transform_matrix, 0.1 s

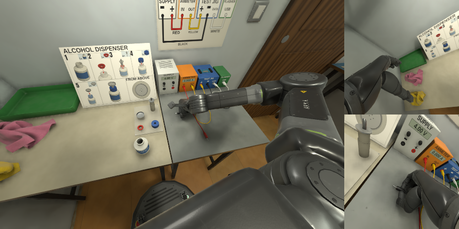R 448 -254 -5, 3 9 -100, 96 -28 0, 0, tips 18 35 105, 19 57 107, 6 44 73, -10 41 66, -22 39 59. L 461 384 479, 0 0 -100, -100 0 0, 96, tips 15 12 123, 21 -106 124, 4 -106 125, -13 -107 122, -28 -104 102. Base. Head -24 48. Camera 102 -31 511, 55 -27 -79, -40 -92 3
right matrix: 0.279 0.960 0.030 0.448 0.955 -0.281 0.095 -0.254 0.099 0.003 -0.995 -0.005; gripper: 0.000; thumb: 0.018 0.035 0.105; index: 0.019 0.057 0.107; middle: 0.006 0.044 0.073; ring: -0.010 0.041 0.066; little: -0.022 0.039 0.059
left matrix: 0.001 -1.000 0.000 0.461 -1.000 -0.001 -0.004 0.384 0.004 0.000 -1.000 0.479; gripper: 0.096; thumb: 0.015 0.012 0.123; index: 0.021 -0.106 0.124; middle: 0.004 -0.106 0.125; ring: -0.013 -0.107 0.122; little: -0.028 -0.104 0.102
base: 0.000 0.000 0.000
head: -0.414 0.838

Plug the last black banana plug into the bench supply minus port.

right matrix: 0.278 0.960 0.030 0.448 0.955 -0.280 0.095 -0.254 0.099 0.003 -0.995 -0.005; gripper: 0.001; thumb: 0.020 0.053 0.094; index: 0.023 0.038 0.094; middle: 0.006 0.044 0.071; ring: -0.010 0.040 0.063; little: -0.021 0.039 0.056
left matrix: 0.001 -1.000 0.001 0.461 -1.000 -0.001 -0.004 0.384 0.004 -0.001 -1.000 0.479
